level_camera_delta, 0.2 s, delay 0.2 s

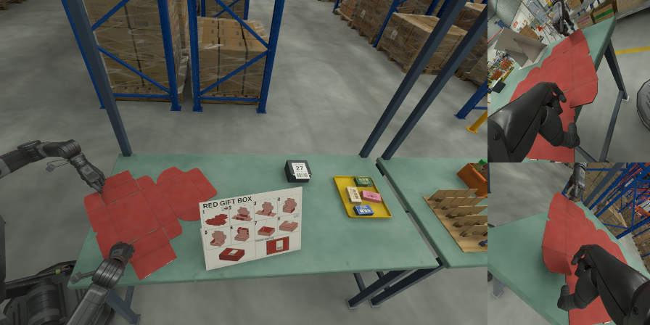R -385 979 380, -2 100 7, -28 -7 96, 30, tips 16 16 107, 16 78 107, 6 43 74, -9 40 66, -21 39 59. L -623 980 715, 6 100 -4, -82 7 56, 29, tips 16 -16 107, 16 -78 108, 6 -43 75, -10 -40 66, -21 -39 60. Base. Camera 1014, 7 71 70, 100 -9 0

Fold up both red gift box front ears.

R482505508500495500499t500500500i500501500m500500499r500500500l500500500 L499505468500501500501t500500500i500501500m500500500r500500500l500500500 B500500500
